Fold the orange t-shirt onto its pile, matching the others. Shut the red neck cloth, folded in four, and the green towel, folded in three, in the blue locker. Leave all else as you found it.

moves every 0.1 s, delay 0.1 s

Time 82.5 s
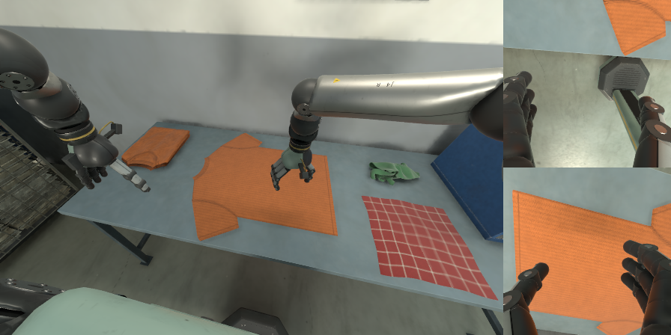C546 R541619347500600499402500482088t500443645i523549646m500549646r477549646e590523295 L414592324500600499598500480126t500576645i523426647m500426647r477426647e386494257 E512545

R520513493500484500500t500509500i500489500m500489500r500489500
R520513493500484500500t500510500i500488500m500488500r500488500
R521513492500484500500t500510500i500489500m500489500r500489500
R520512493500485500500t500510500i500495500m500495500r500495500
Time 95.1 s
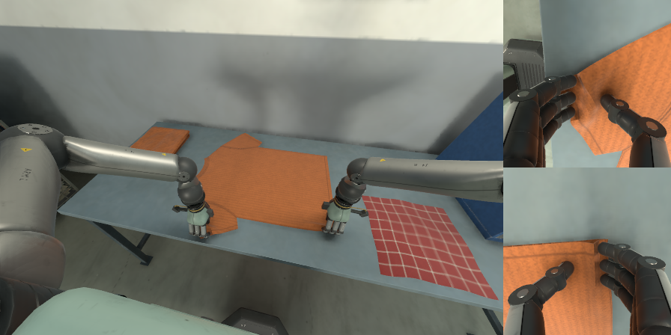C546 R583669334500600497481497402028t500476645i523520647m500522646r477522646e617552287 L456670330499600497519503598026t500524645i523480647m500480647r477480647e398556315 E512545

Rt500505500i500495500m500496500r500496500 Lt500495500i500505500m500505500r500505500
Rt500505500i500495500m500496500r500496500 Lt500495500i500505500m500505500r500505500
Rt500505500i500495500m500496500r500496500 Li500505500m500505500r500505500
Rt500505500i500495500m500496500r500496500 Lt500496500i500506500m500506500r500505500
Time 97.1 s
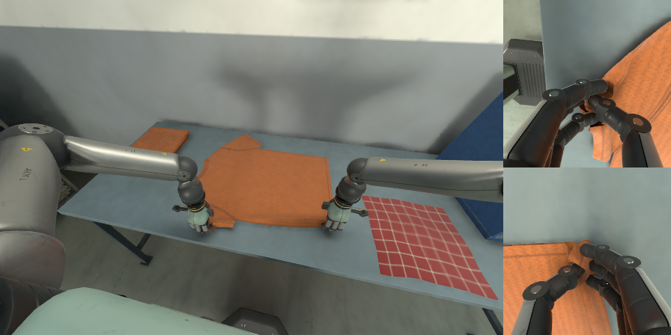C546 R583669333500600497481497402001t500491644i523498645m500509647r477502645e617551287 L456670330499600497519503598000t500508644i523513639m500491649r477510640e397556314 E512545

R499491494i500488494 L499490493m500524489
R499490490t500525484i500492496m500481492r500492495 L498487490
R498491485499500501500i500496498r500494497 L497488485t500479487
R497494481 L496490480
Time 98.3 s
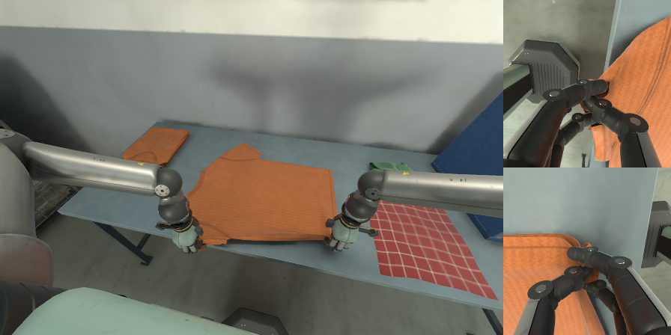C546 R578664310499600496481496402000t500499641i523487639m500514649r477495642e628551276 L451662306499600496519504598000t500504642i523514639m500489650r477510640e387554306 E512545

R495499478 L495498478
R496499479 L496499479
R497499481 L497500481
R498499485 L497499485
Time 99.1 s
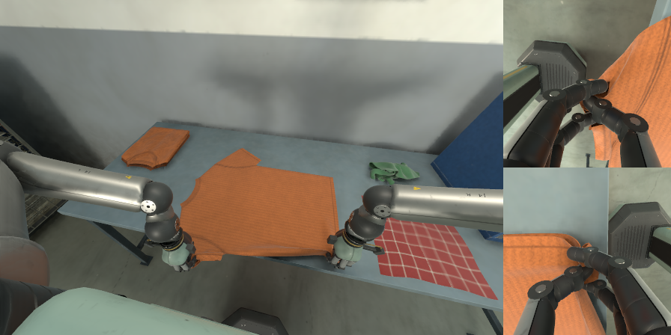C546 R576664300499600496481496402000t500499641i523487639m500514649r477495642e631552272 L449662296499600496519504598000t500504642i523514639m500489650r477510640e384556303 E512545

L500500499
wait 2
R500498499 L500496501
R501498500 L501492503
R501497501499501500500 L501488506
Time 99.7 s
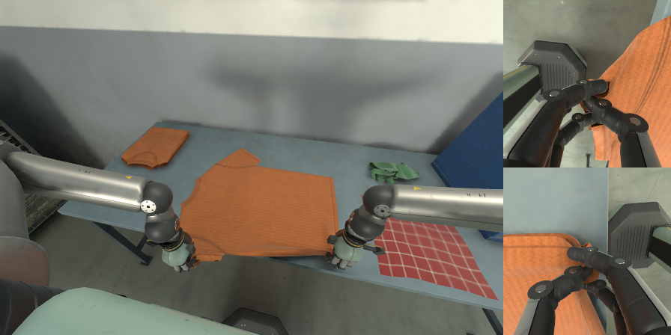C546 R576664300499600496481496402000t500499641i523487639m500514649r477495642e631551272 L449661297499600496519504598000t500504642i523514639m500489650r477510640e384555303 E512545

R501496502498501500500 L502485508
R501495503498500500500 L503483511
R501495503497500500500 L503482513499500501500e505485505
R501496503497500501500 L503482515
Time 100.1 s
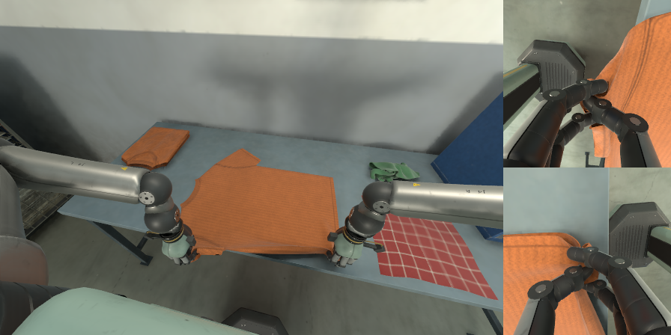C546 R577662301499600492481492402000t500499641i523487639m500514649r477495642e630550274 L450654302499600495519505598000t500504642i523514639m500489650r477510640e385551304 E512545

R502496504497500501500 L504482517
R502496504497500501500 L504484518499500500500
R501496504496500501500 L504485519498500500500
R501497504496500501500 L504486519498500501500
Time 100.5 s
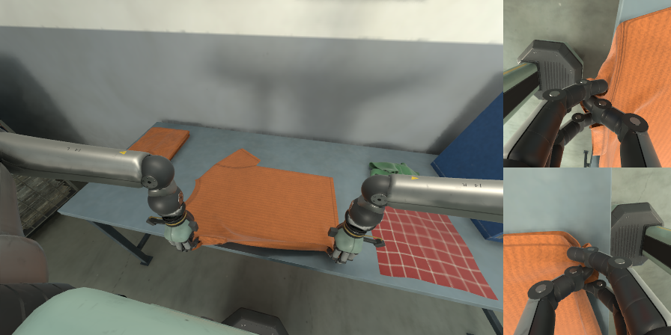C546 R577661303497599488481488403000t500499641i523487639m500514649r477495642e629550275 L452647309499600494519506598000t500504642i523514639m500489650r477510640e386546305 E512545

R501497505496500500500 L505487520498500501500
R501497505496500500500 L505489521
R501497505496500501500 L505491521499500500500
R502498505495500501500 L505493522498500500500
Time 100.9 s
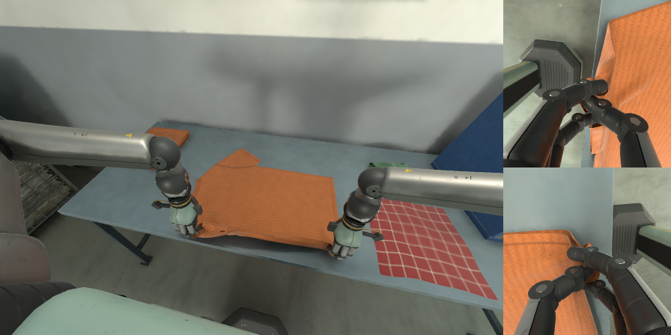C546 R578660305497598481481481404000t500500641i523487639m500515649r477494642e627549277 L454642318498600491519509598000t500503642i523514639m500489650r477510640e390544308 E512545

R502499505495500501500 L505494523e514492510
R502499506495500501500 L506496523498500501500m500527487e517487512
R503499506496500501500 L506497523498500501500e521487513
R503499506496500501500 L506497523498500500500e518491511
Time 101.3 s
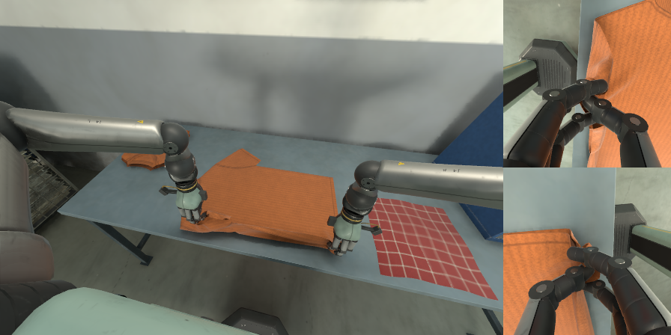C546 R579659308495596473481473406000t500500641i523487639m500515649r477494641e624549281 L456640330497599487519513597000t500503642i523514639m500489650r477510640e397539312 E512545

R502499506495500501500 L505497523498500500500
R501499506495500501500 L505498522498500501500
R502499506496500500500 L505499523498500501500
R502499506496500500500 L506500523498500500500
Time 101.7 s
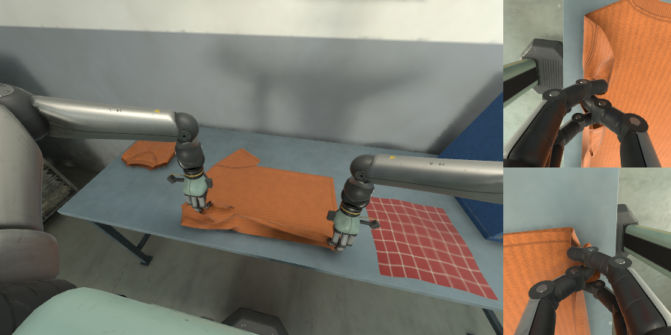C546 R579659311494594467482466408000t500500640i523487639m500515649r477493641e620550284 L458640340496599484519517597000t500503642i523514639m500489650r477510640e404538317 E512545

R502500506495500501500 L506502522498500500500
R502501506495500501500 L505504522498500501500
R502501507496500501500 L505507522498500501500
R501502507496500501500 L505509521498500500500
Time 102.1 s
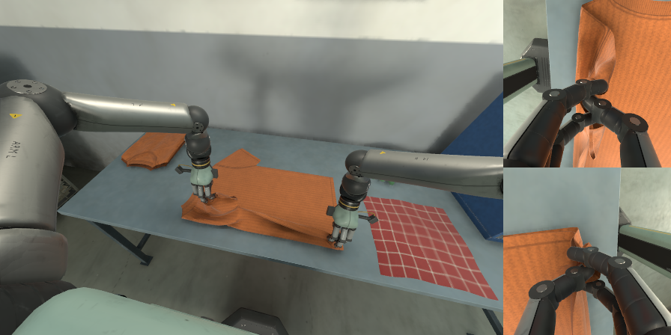C546 R580660315492591460482459410000t500500640i523487639m500515649r477493641e614551288 L461642351496598480518521596000t500503642i523514639m500489650r477510640e413539321 E512545

R502502505496500501500 L505510520498500500500
R502502505496500501500 L504512520498500501500
R501502506496500501500 L504512520498500501500
R501503506496500500500 L504513519498500500500
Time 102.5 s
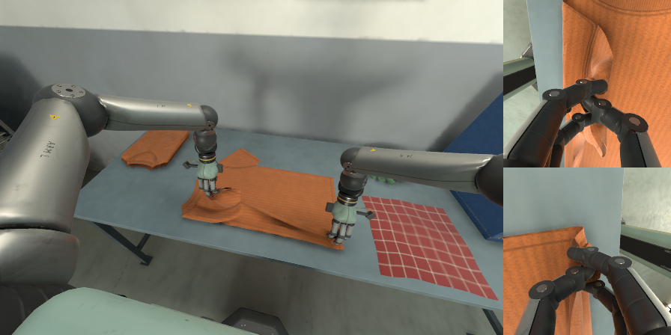C546 R580661317491588454483453413000t500500640i523487639m500515649r477493641e608554292 L463647360495597476518525595000t500503642i523514639m500489650r477510640e423543326 E512545

R502503505496500500500 L505514518498500500500
R502503505496500501500 L504515517498500501500
R502503504496500501500 L503516516498500501500
R501504504496500500500e475508511 L503518515
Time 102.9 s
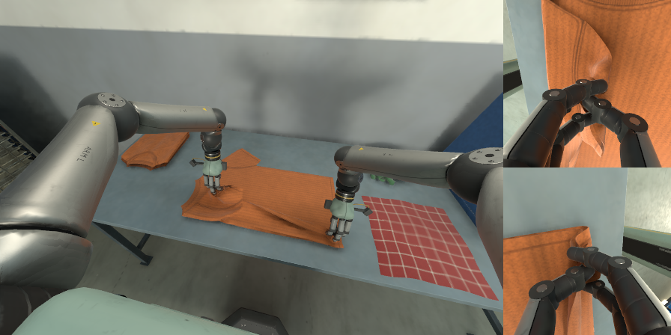C546 R581662320490585449483448416000t500500640i523487639m500515649r477493641e601557296 L464653367495596472518528594000t500503642i523514639m500489650r477510640e437550329 E512545

R501504504497500500500e475505511 L503518513499500500500e535522503
R501503503498500500500e478505509 L502516511e536520502
R501502502498500501500e481506507 L502511509500500500500e532518501
R501503500 L500510503e524518500
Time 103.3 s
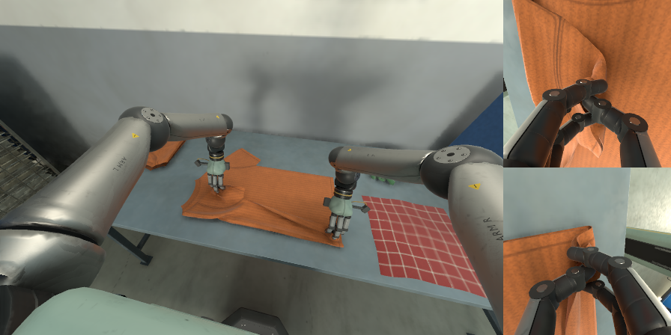C546 R582665322489583445484444419000t500501640i523487639m500515649r477493641e593559300 L466662373494595470518531593000t500503642i523514639m500489650r477510640e449558330 E512545

R501500500499500500500 L500505502e517512499
Le511508500
L500501497500500501500e507505500
R500499498
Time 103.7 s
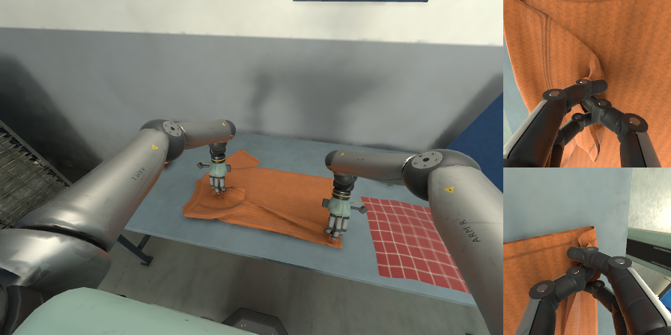C546 R582666322489582444484443420000t500501640i523487639m500515649r477493641e590561300 L466665374494595470518530593000t500503642i523514639m500489650r477510640e452562329 E512545

L500498498
hold
hold
hold
